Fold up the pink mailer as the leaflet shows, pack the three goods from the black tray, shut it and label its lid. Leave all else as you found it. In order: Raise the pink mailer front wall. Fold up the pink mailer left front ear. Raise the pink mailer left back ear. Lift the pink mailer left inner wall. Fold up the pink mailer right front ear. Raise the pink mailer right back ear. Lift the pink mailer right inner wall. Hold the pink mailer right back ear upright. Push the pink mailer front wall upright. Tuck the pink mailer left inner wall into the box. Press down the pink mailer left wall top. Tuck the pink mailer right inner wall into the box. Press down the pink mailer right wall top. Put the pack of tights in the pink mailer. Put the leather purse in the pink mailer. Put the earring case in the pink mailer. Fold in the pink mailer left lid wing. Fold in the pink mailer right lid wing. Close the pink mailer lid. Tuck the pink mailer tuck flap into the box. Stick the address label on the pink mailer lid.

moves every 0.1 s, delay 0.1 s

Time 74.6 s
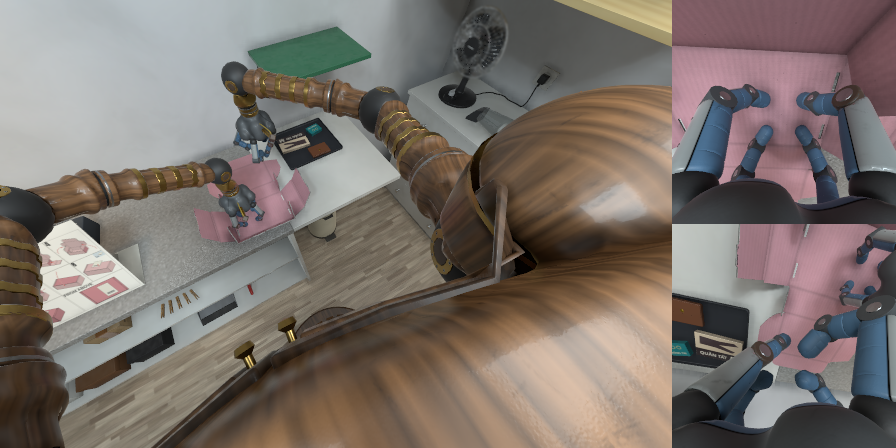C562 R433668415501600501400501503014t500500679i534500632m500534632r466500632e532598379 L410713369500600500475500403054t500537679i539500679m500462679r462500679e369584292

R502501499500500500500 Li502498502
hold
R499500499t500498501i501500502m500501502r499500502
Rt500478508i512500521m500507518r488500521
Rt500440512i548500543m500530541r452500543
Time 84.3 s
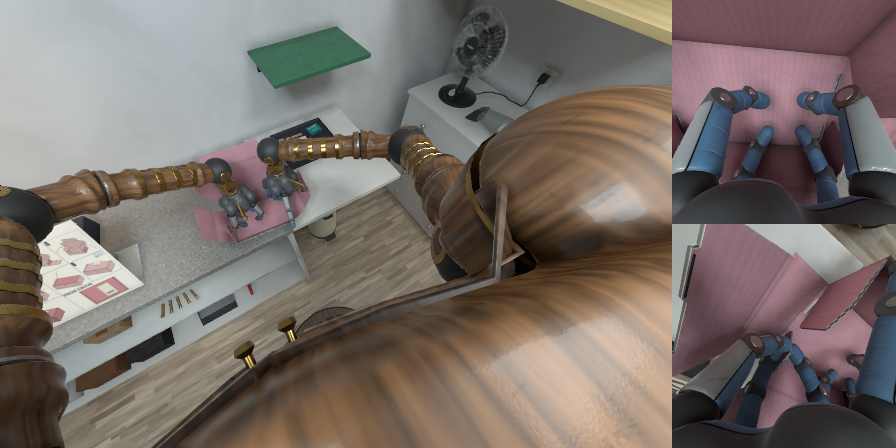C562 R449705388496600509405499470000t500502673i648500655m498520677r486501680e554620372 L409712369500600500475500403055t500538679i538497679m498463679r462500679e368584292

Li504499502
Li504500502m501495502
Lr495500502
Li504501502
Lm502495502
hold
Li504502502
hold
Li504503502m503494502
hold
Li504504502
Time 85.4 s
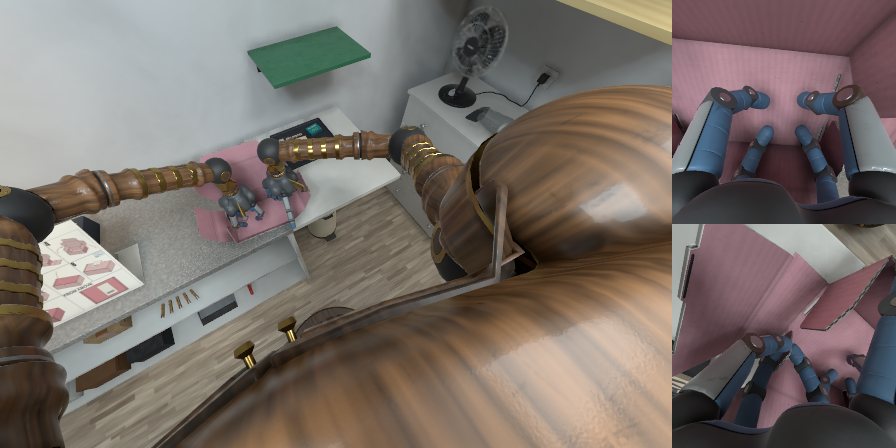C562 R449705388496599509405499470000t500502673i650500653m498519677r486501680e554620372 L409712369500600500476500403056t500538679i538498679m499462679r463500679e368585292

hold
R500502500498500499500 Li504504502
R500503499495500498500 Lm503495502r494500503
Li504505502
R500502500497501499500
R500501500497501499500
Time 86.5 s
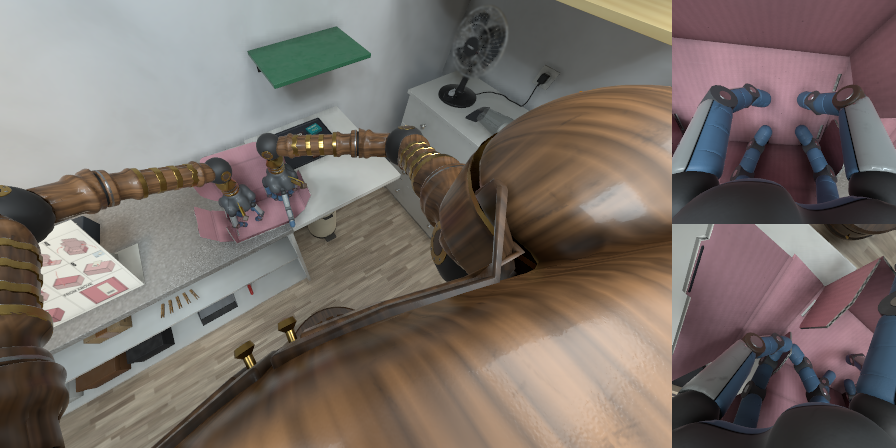C562 R449705388499600500405499470000t500502673i650500653m498519677r486501680e551620372 L409712369500600500476500403057t500538679i539502679m501461679r462500679e368584292

R499501500498500499500 Lm501497502
R500501500498500499500 Li502502502
R500502500497500498500 Lm500497502r495499502
Lm500498502
R500501500498500499500 Li502501501
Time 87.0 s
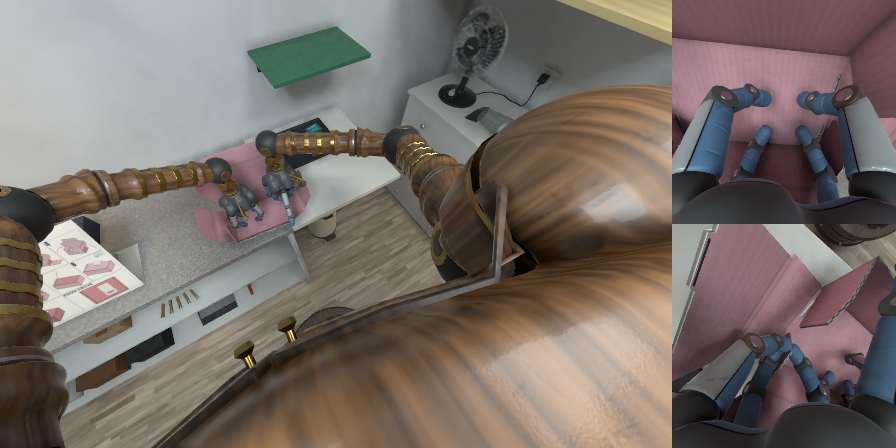C562 R449705388501600496405499470000t500502673i650500653m498519677r486501680e550620372 L409712369500600500476500403057t500538679i538502679m501461679r461500679e368584292

R500501500497500499500 Lm500498501r496499502
hold
R499501500498501499500 Li502500501
R500501500497501498500 Lm500499501r497499502
R500501500 Lt500501500
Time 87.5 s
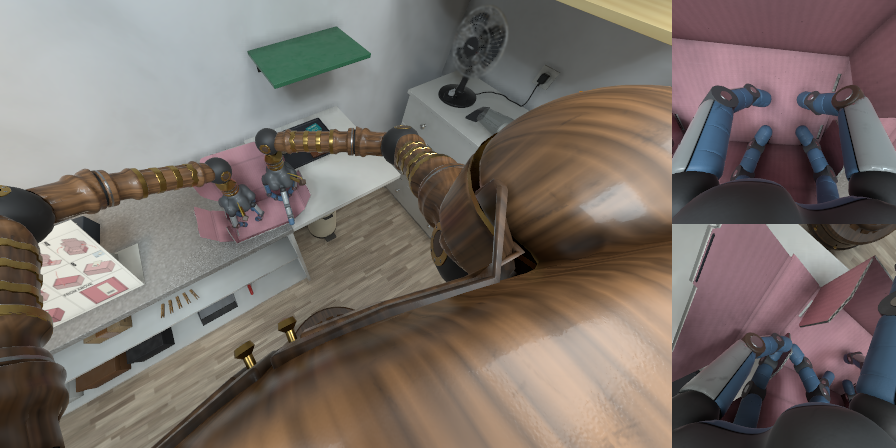C562 R449705388501600492405499470000t500502673i650500653m498519677r486501680e549620372 L409712369500600500476500403057t500538679i538501679m501461679r461500679e368584292

R499501500499500499500 Li501500501
Li501499501
Lm499500501r498499501
hold
Ri503500497
Ri494500506 Li501498500m499500500r498498501
Ri487500511 Lr499498501
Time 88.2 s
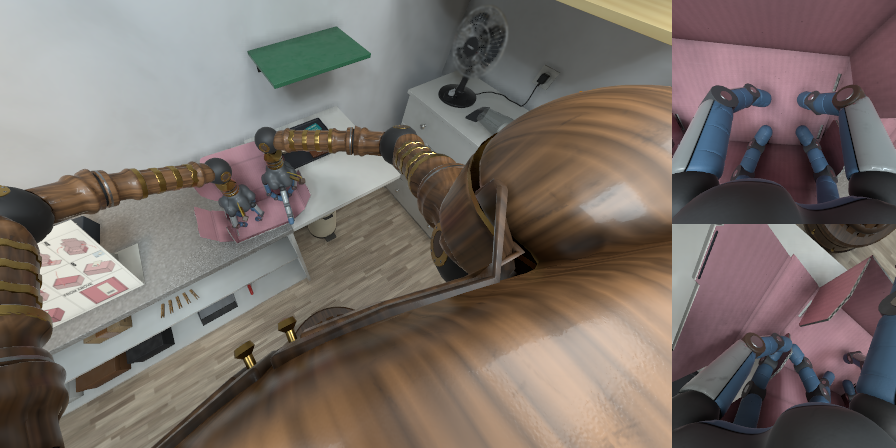C562 R449705388502600490405499470000t500502672i651500652m498519677r486501680e548620372 L409712369500600501475501403057t500538679i538501679m501461679r461500679e368584292

hold
Ri487500511 Li500498501m499501500
Ri486500509 Li500497501
Ri486500509 Lm498502500r500499501
Ri490499506
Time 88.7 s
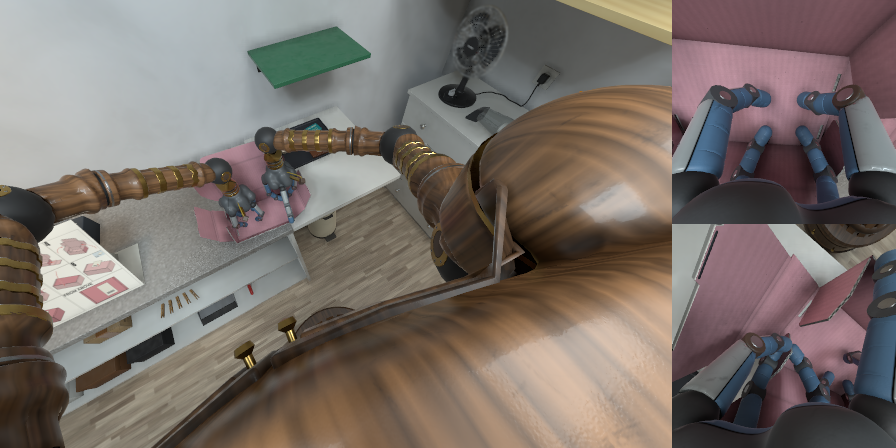C562 R449705388502600490405499470000t500502673i633500668m498519677r486501680e548620372 L409712369500600500475500403057t500538679i539501679m501461679r461500679e368584292

Ri485499508
Lt500501500i499497501
Ri493500503 Lm499502501r501499501
Ri490500505 Li499496501
Ri489500505
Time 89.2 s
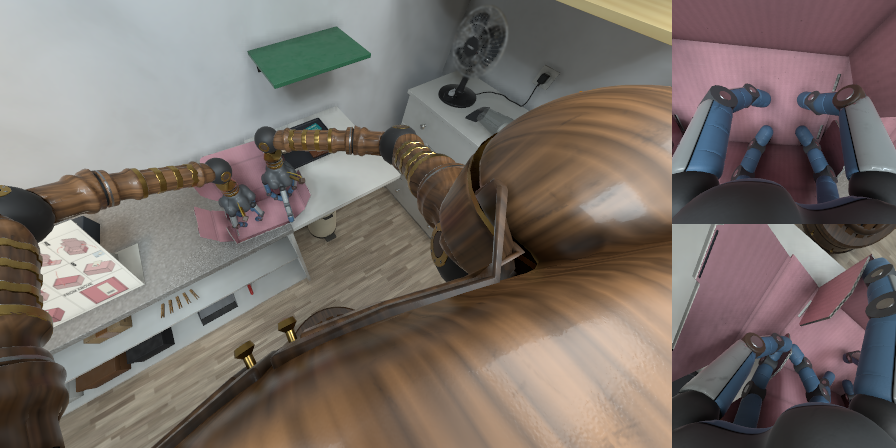C562 R449705388503599490405499470000t500502673i625500672m497519677r486501680e547620373 L409712369500600501475500403056t500538679i539501679m500462679r461500679e368584292

R500502500501500500500
R500502499504501501500 Lt500500501m499501500
R500501498508502502500 Lr501498501
R500501498510501503500
R500502498510501503500e508499500
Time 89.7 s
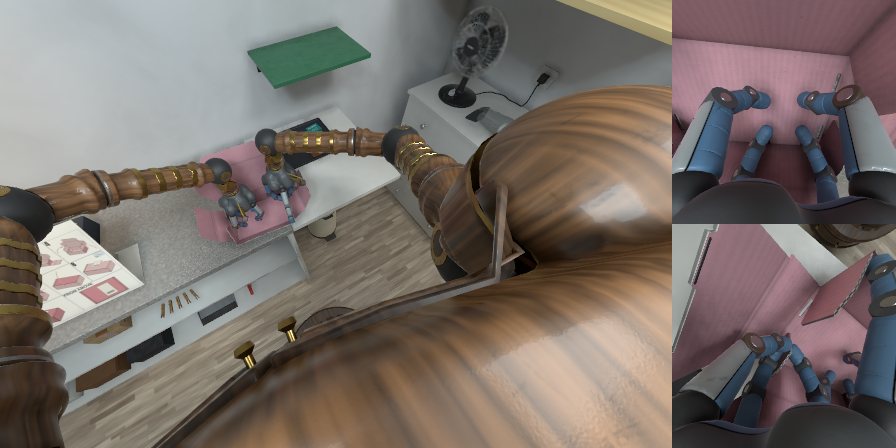C562 R449705388501600495404499471000t500502673i628498670m497520678r486501680e549620372 L409712369500600500475500403056t500538679i537498679m500462679r462500679e368584292

R500502499508501502500 Li501499501
hold
Ri480502510 Li501500501
Lr501499500
Ri506500496 Li501501501
Ri508500494 Li502501501r502499500
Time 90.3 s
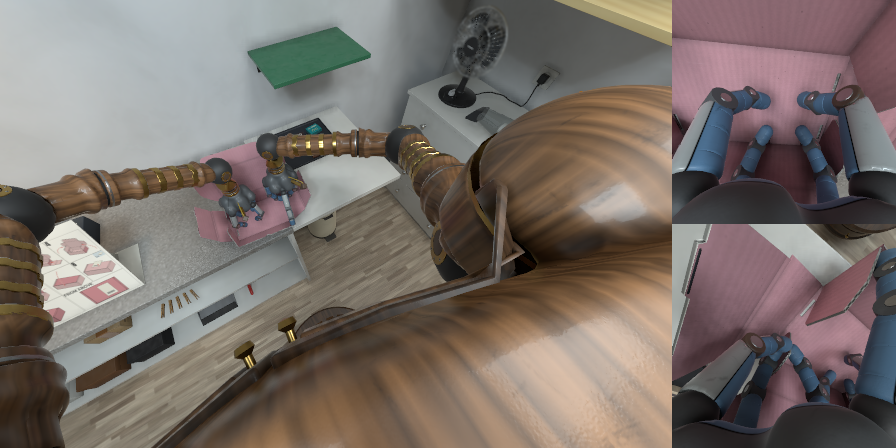C562 R449705388499600501404499471000t500503672i633498667m497520678r486501680e552620372 L409713369499600500476500403056t500538679i537498679m500462679r462500679e368584293

Ri513500490 Lt500499500m498500500
Ri513500489
Ri510500491 Li502502501
Ri501500500
Ri494500505 Li502503501r502499500
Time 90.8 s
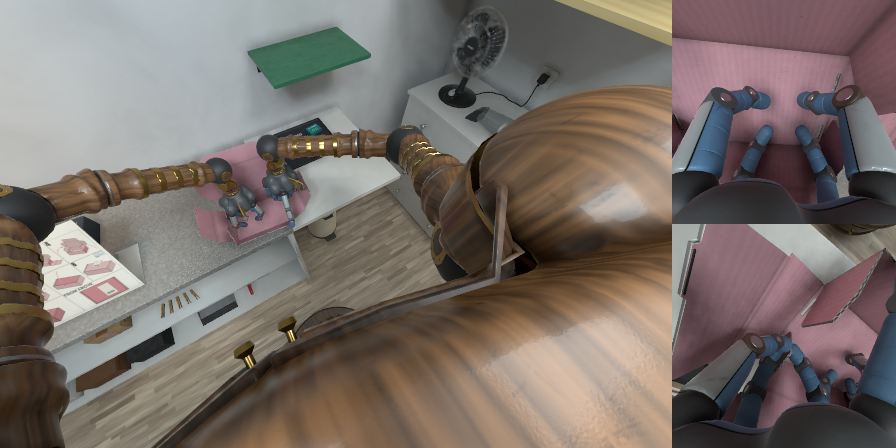C562 R449705388498600503404499471000t500503672i647498656m498520678r486501680e552620372 L409713369499600500476500403055t500538679i537498679m500463679r462500679e368584293

hold
hold
Ri495500504 Li503504502
Ri492500506
Ri491500508
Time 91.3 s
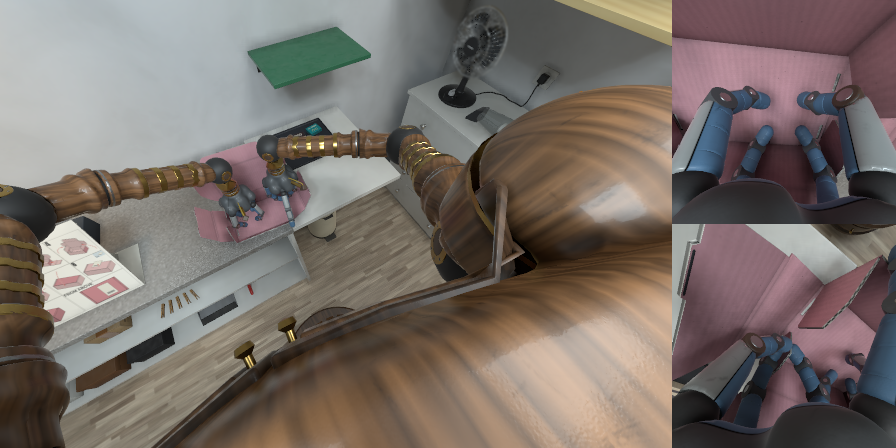C562 R449705388498600503404499472000t500503672i642498660m498520678r486501680e552620372 L409713369499600500476500403055t500538679i537498679m500463679r462500679e368584293

Ri490500508 Li503505502m499499501
Ri489500508
Ri501502499
Ri491502507
Ri486502510 Li504506502
Ri486501510 Lm499498501
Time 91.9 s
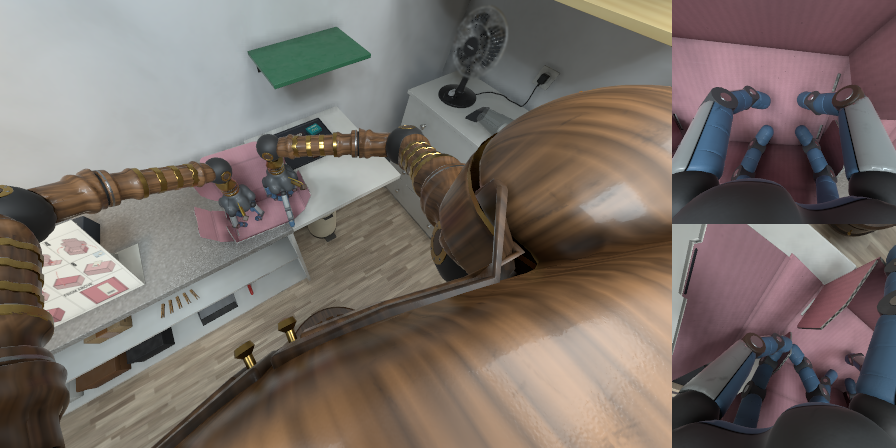C562 R449705388498600502404499471000t500503672i641499662m498520678r486501680e552620372 L409713369500600500476500403055t500538679i537499679m500463679r462500679e368585293

hold
Ri489500508m502485492 Lt500499499i504506501
Lr503500500
hold
Li504503502m499497501r502499500
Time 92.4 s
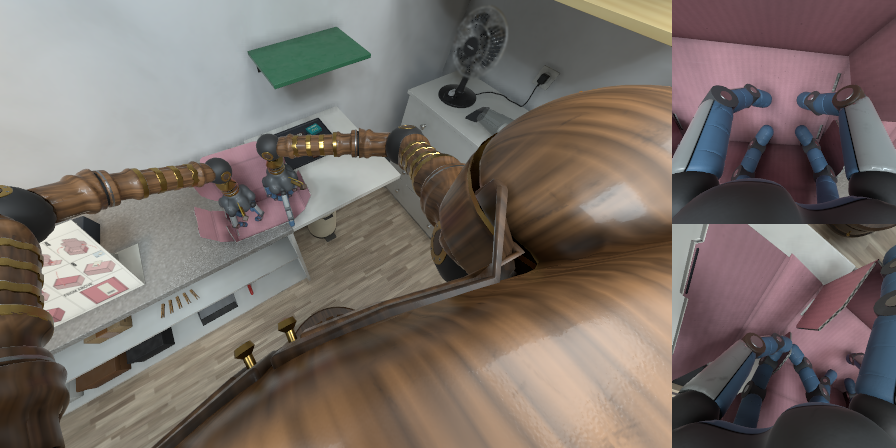C562 R449705388498600502404499471000t500503672i639499663m497520678r486501680e552620372 L409713369500600500476500403054t500537678i538502678m500463678r462500679e368585292

Li503501502
hold
Lt500501501i504500503m499497502
Li504499503
R500502500502500500500
R500501500500500499500 Lt500502501i504498503m499496502r501499501
R500501499499501499500
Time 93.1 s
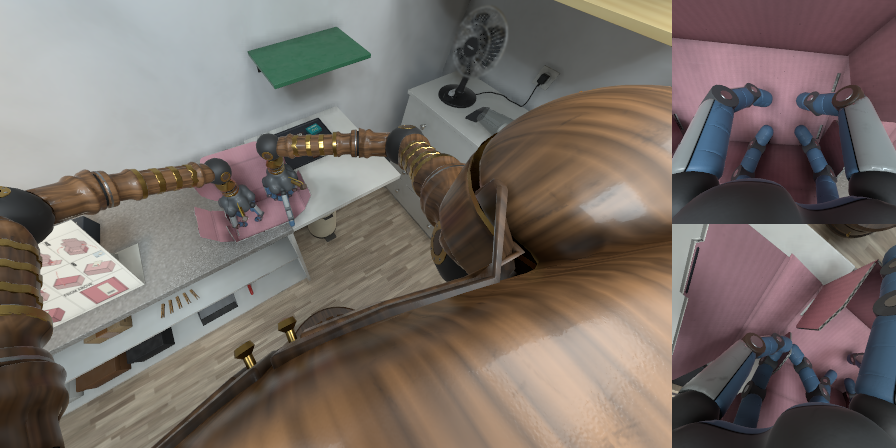C562 R449705388499600501404499471000t500503672i639499663m497520678r486501680e552620372 L409713369500600501475501403054t500536678i538503679m500463679r463500678e368585292

R500501499499501500500 Li504497503r500500501
R500501499499500500500
R500501500499500499500 Lt500503501i504496502
R499500500498500499500
R500500500498500499500i494500504 Li504495502
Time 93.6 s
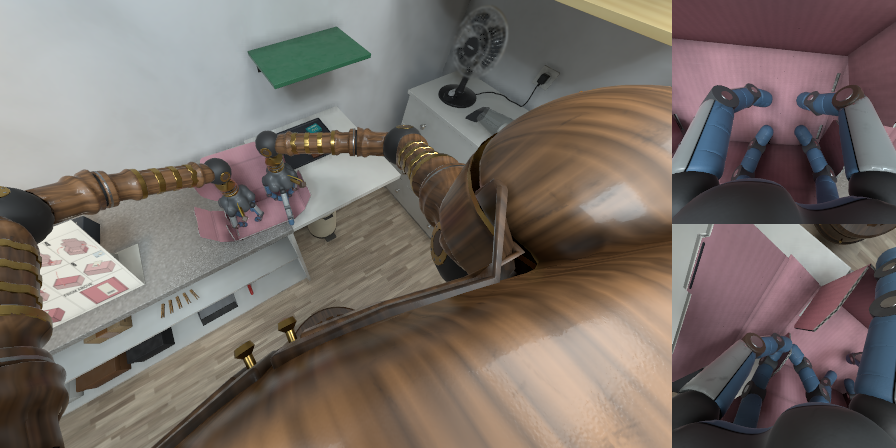C562 R449705388501600496404499472000t500503672i635499667m497520678r486501680e550620372 L409713369500600500475500403054t500537679i537502679m500463679r463500679e368584292

R500501499498500499500i496500503 Lr499500501
R500501499i495500503 Li504494503
Ri494501504m502485492
Ri493501504 Lt500503502i505493503
hold
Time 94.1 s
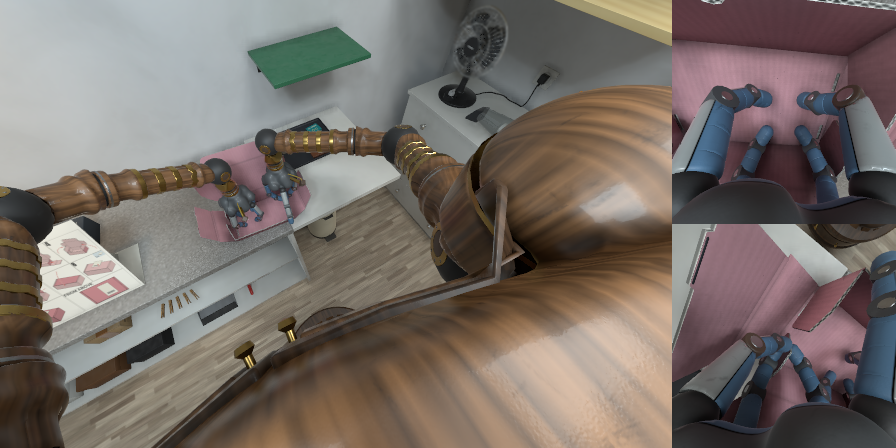C562 R449705388501600493404499472000t500503672i631500669m497520678r486501680e549620372 L409713369500600500475500403055t500537679i537502679m499462679r463499679e368584292

Li505493502m500496501r499501501
R499500500499500499500
R499499501497500499500 Lt500504501i506493502
R499499501497500499500
R499499500498500499500i496500502 Lm501497502r498502501
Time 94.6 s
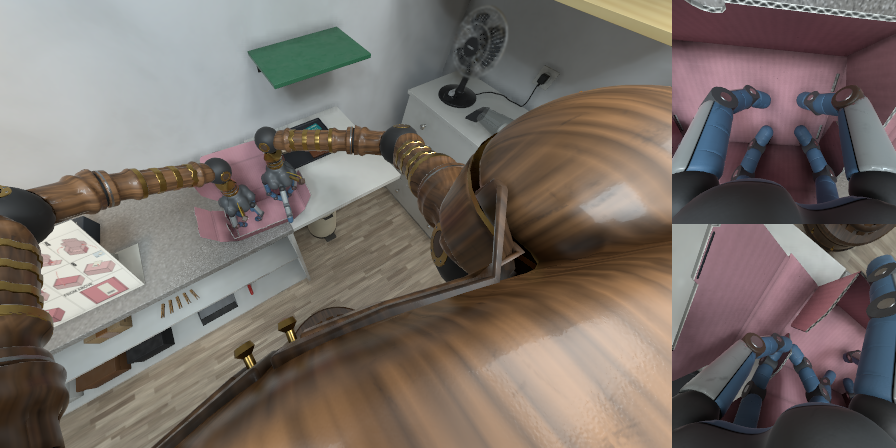C562 R449705388502599490404499472000t500503672i628500671m497520678r486501680e548619373 L409713369500600500475500403055t500537679i538499679m500462679r463499679e368585292

Ri495501503
Ri494501503
Ri494501503 Li505498502
Ri493501503m501485492 Li504499502
Ri494501503 Li504501502m501495502
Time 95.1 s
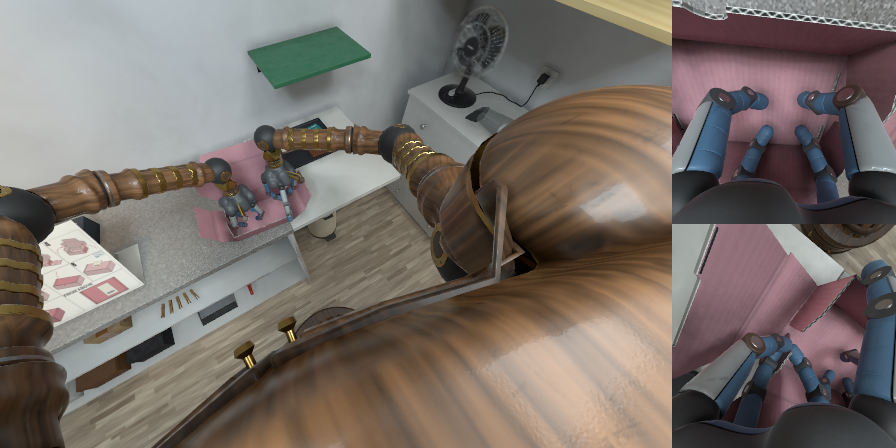C562 R448704388503599489404499472000t500503672i623501673m497520678r486501680e547619373 L409713369500600500475500403055t500538679i538496679m500463679r463500679e368585292

Ri492499504
Ri491498504 Li504502502
Ri492497503 Lt500502501i504503502r497501501
Ri495498502 Li504504502
Ri498500501
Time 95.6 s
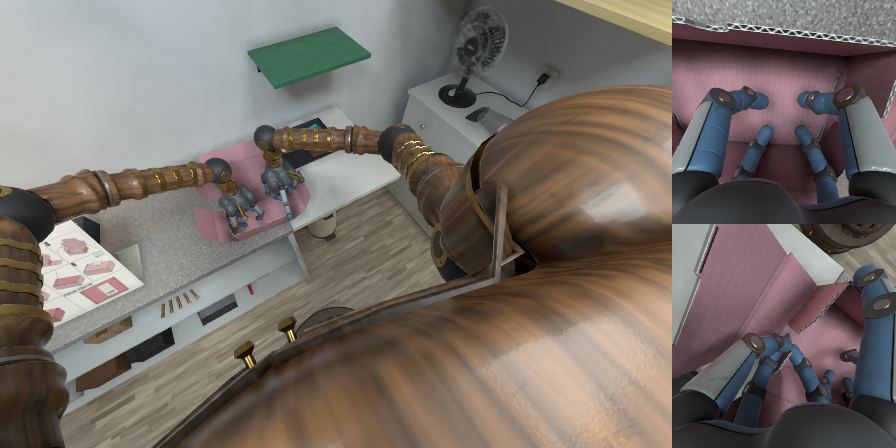C562 R448704388503599488404499472000t500503672i616499676m497520678r486501680e547619373 L409713369500600500475500403055t500538679i538496679m500463679r463500679e368585292

Rt500510493 Li503505502
Rt499509493i498500501 Li503506502m501494502
Lt500501501
Li503507502
Li503508502r496500501
Li503508502
Li503508502m501493502
hold
R501501499501500500500 Lt500501501r497500502
R501502498504500501500
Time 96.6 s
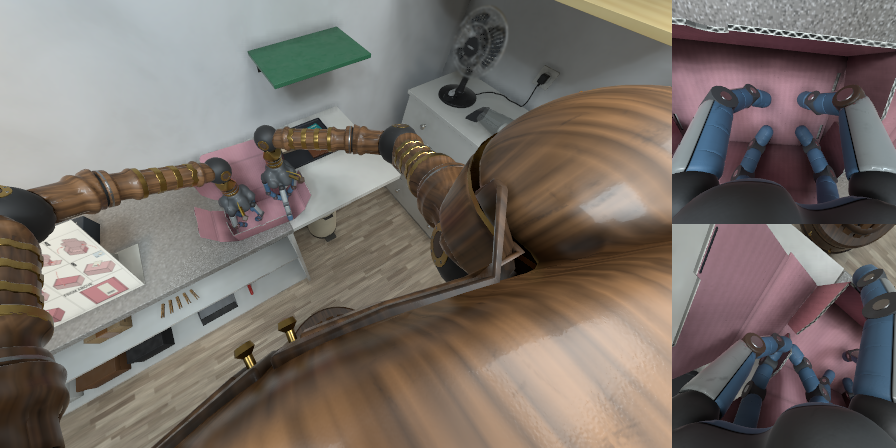C562 R449704388503599489404499472000t500502672i616500676m497520678r486501680e547619373 L409713369500600500475500403056t500538679i538502679m500462679r462500679e368585292

R501503497506500502500 Lt500501501
R501503497507500502500 Li503502502
R501502497507500501500
R500502498507500501500 Li503500502m501496502
R500501498505500501500 Lt500501500i503499502
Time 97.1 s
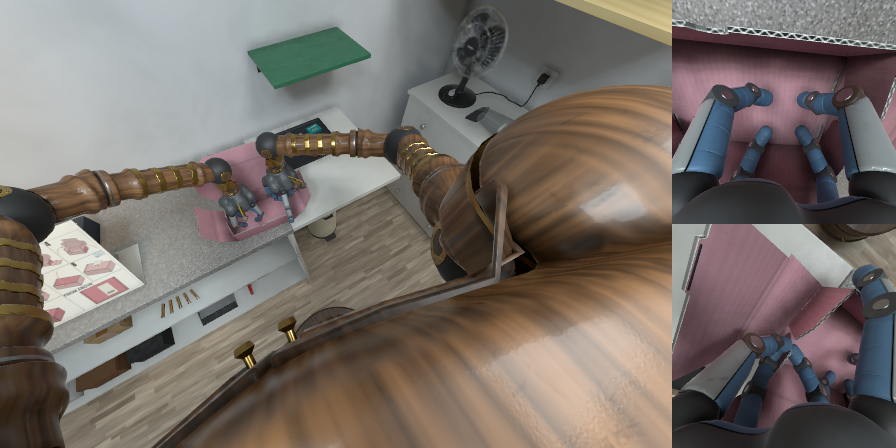C562 R449705388499600501404500472000t500503672i616499676m497520678r486501680e551620372 L409713369500600500475500403057t500538679i538504679m500461679r462500679e368585292

R500500498503500501500 Li503498502m501497502r497501501
R500501499
Li503497502
Li503496502m502498502
Lt500503501i506495502m502496502r495501502
R498500499500501500500 Lt500509501i512494502m502490502r489501502
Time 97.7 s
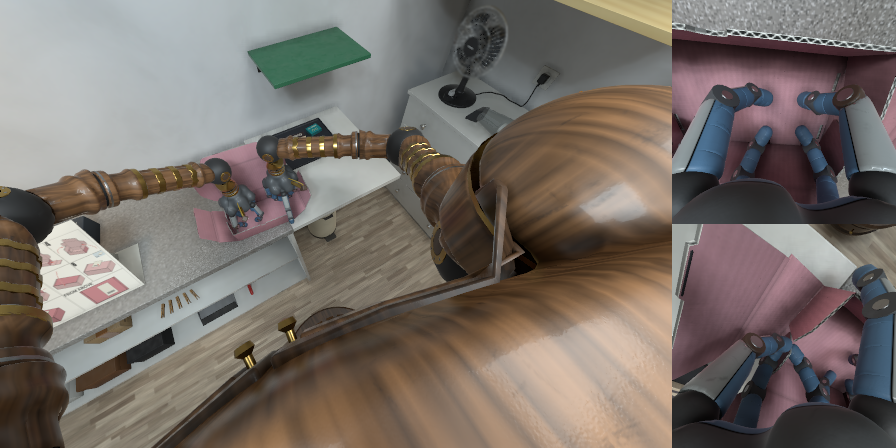C562 R449705388498600503404499471000t500503672i616499676m497520678r486501680e553621372 L409713369500600501475501403057t500538679i538504679m500461679r462500679e368585292

R496500498500502500500 Lt500510500i513494501m502489501r488501501
R497500498 L500503497t500511501i514494502m502488502r487501502
L500492498500500500500t500509501i513495502m502488502r487501502
L500474497501500498500t500504501i510497502m502490502r489501502e490485492
L501455493503501496500t500498500i500501500m499500500r494501500e482473486
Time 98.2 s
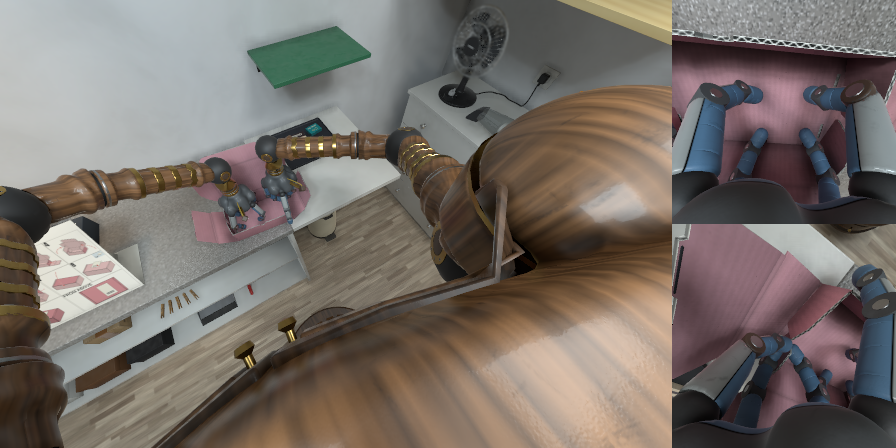C562 R448705387498600503404499473000t500503672i616499676m498520678r486501680e552621371 L410710368500600501475501403079t500549679i551497680m501450680r451500680e368584291

R500499498 L501446490504501495500t500496500i494503499m499505499r503500499e479470482
Re494497502 L500447488504501495500t500496500i493503499m499506499r507499499e479471478
L488455485504502494500i495502499e475478470
L474464480504502494500e471484460
L462478476503502494500e471495456
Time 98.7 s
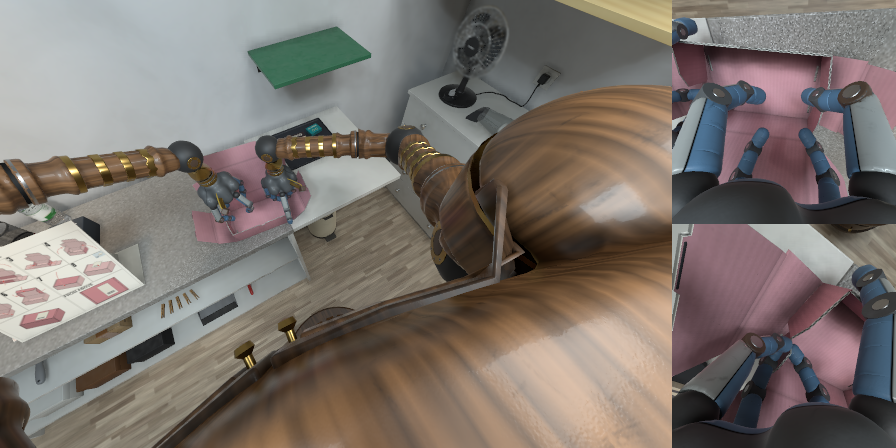C562 R448705387498600503404499473000t500503672i616499676m497520678r486501680e552620371 L405683361510599509473512405071t500545679i546500679m501454679r454500679e352565274

L454490475503502494500e473504454
R500501499 L452497476503501494500e476509454
L452498476504501495500e479509453
L453499475504502495500e482512455
Ri497500501 L454499476503502495500e486513458
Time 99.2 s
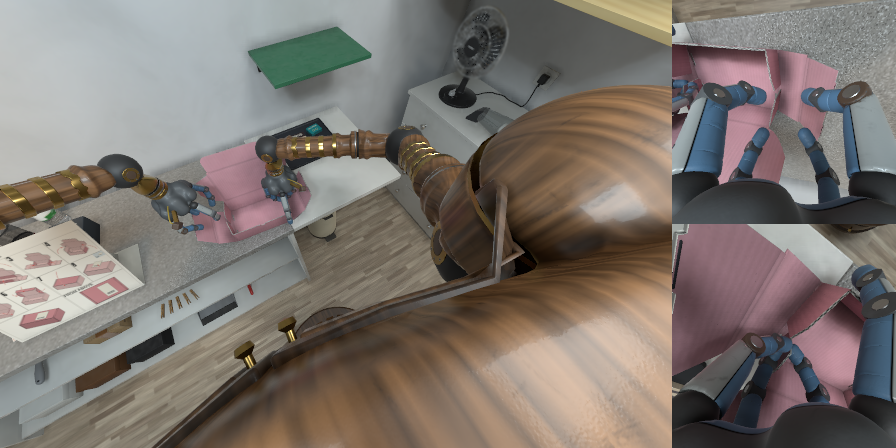C562 R448705387498600503404499473000t500503672i616499677m497520678r486501680e553620372 L382680350519597515471520406071t500545679i545500679m501454679r455500679e341566252

Ri495499502 L454504478503501495500
Ri495499502 L457512479504501495500
Ri495499502 L468527486504502495500e498536478
L482541495504502496500e503540494
Ri496499501 L504530505503501498500e504527507
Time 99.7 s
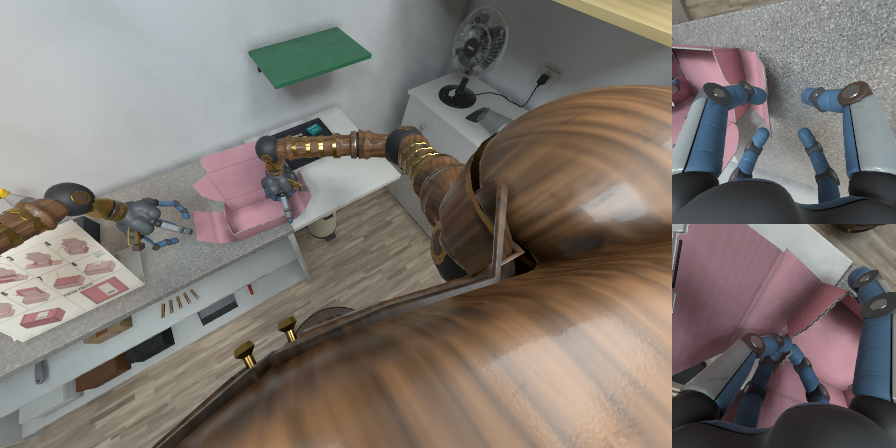C562 R448705387498600503404499473000t500503672i612498678m497520678r486501680e553620372 L360691341531593521470531410071t500545679i545500679m501454679r455500679e336583231

L523508511
L531491514499500502500
L530488513498499504500
L527489512498499505500e505484528
L527490512498500505500e506484528
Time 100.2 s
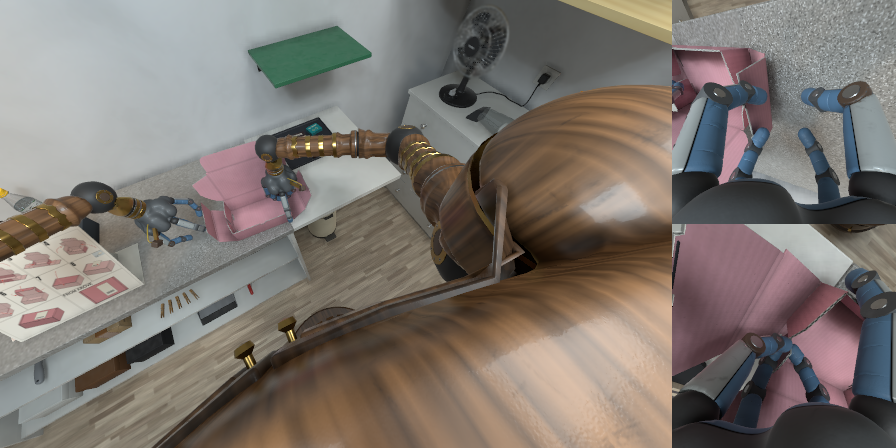C562 R448705387498600503404499473000t500503672i610497678m497520678r486501680e553620372 L372690346529594521470529409071t500545679i545500679m501454679r455500679e337581236

L531494514500500502500e507494527
L538499516501500498500e507504522
L535507516504500492500e506524511
L529515514507501487500e505542497
Ri498500501 L522519510506501488500
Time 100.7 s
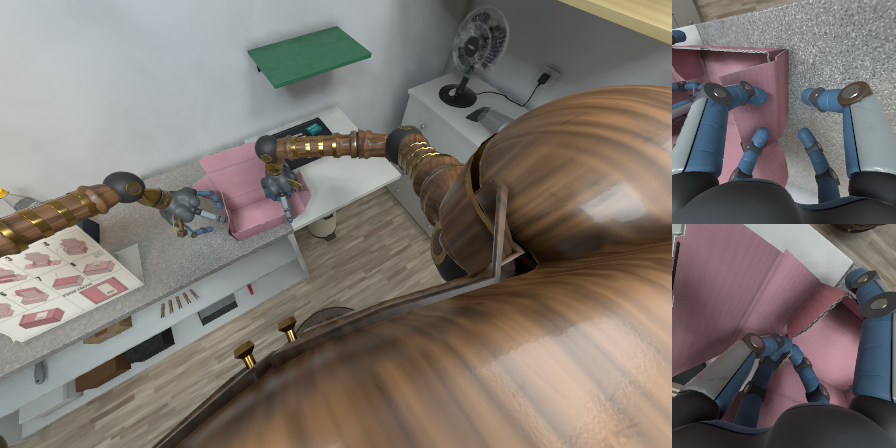C562 R448705387498600503404499473000t500503672i610497678m497520678r486501680e552620372 L389690354534591523471533410070t500545679i544500679m501455679r455500679e339580247

Ri496499501 L518518507504500491500i501499501
Ri495499502 L516516506501499499500
Ri494499502 L514514505497499508500
Ri496500501 L511511504494499514500i504499502
Ri497501501 L508509502493499516500e512469542
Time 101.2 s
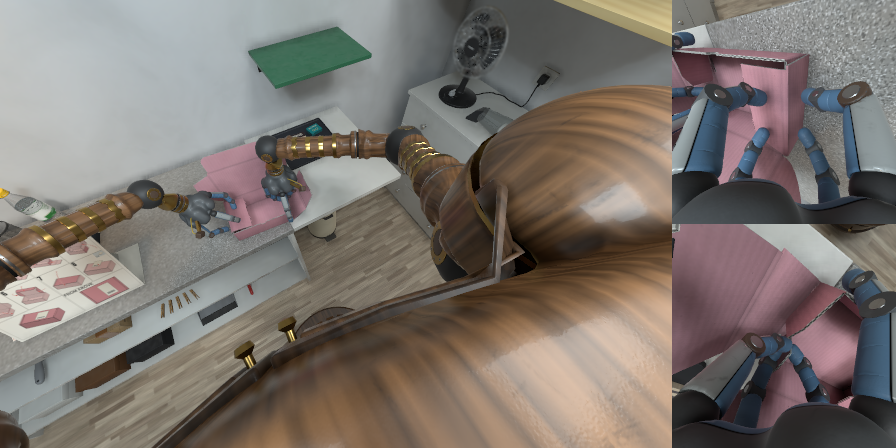C562 R448705387498600503404499473000t500503672i607496679m497520678r486501680e553620372 L398699359537590523472534410070t500545679i544498679m501455679r455500679e343592250

L504505500496499512500i503501501e510477531
Le506492515
Ri497500501
Ri495499501 L499500499500500501500i500502500
Ri494498501 Li500503500
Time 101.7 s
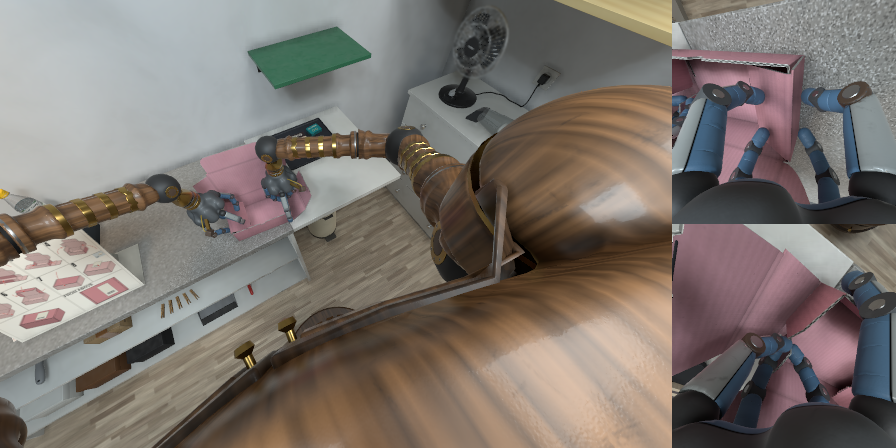C562 R448705387498600503404499473000t500503672i606497679m497520678r486501680e552620372 L398701359524595519469526408070t500545679i547498680m501455679r455500679e346582261

Li499503500
hold
Ri497499501
Lt500497500i497501500m499503500r503500500
L501501499499500503500t500494500i494501500m499506500r506500500
L503502500497500506500t500494500
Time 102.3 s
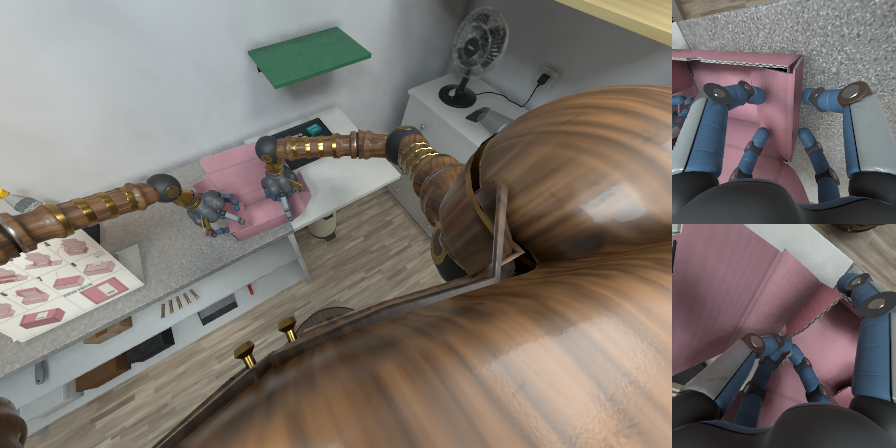C562 R448705387498600503404499473000t500503672i601495680m497520678r486501680e552620372 L398701359524595519469526408069t500544679i545500679m500455679r455500679e346582262

L504503502496500508500t500494500i493500500m500506500r506500500
L503504502497500508500t500494499i493500499m500506499r506500499
L503505501497500508500t500499500i492500499m500506500r506500500
L502504500497500508500i498501499m500506500r500500499
L502504500497500508500m500505500r499500500
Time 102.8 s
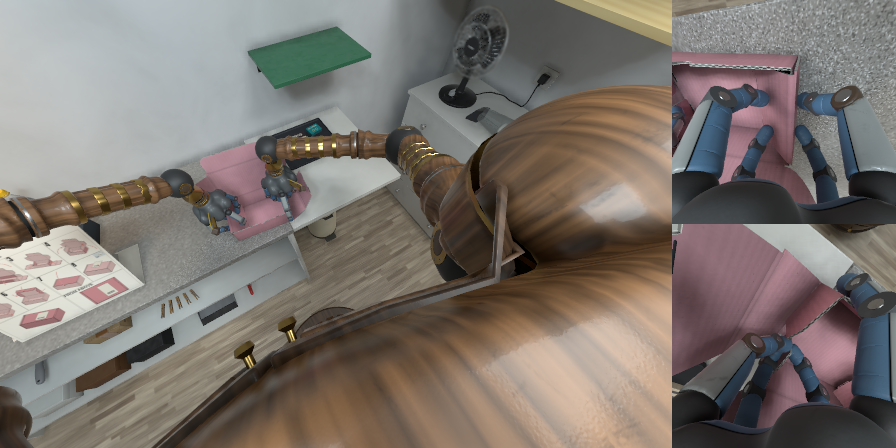C562 R448705387498600503404499473000t500503672i601495680m497520678r486501680e552620372 L398703359512599513467516407052t500536679i540499680m500464679r464500679e350578271

L502505499496500508500t500495499i493501498m500505498r506499498
L501506499496499508500t500493498i490500497m500507497r509500498
L501506499496499508500
L501505499497500507500t500496498i493500497m500506497r507499497
L501505499497500507500t500496498i495501498m499506497r506499497e516500520
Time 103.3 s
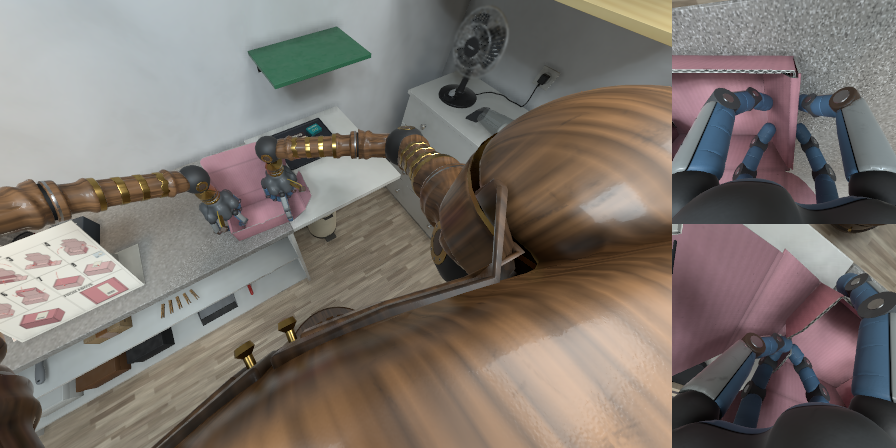C562 R448705387498600503404499473000t500503672i601495680m497520678r486501680e552620372 L398706359497600506466505406043t500533678i532499677m501470678r468501678e357576280

L502506499496499508500t500495498i494501498m499507497r508498497
L502505499496499508500t500495499i495501499m499507498r508499498
L502505499497500507500t500495498i495501498r508498497
L501507498497500507500t500494498i495502498m498507498r509498497
L500507498t500493497i494503498m497507497r511497496
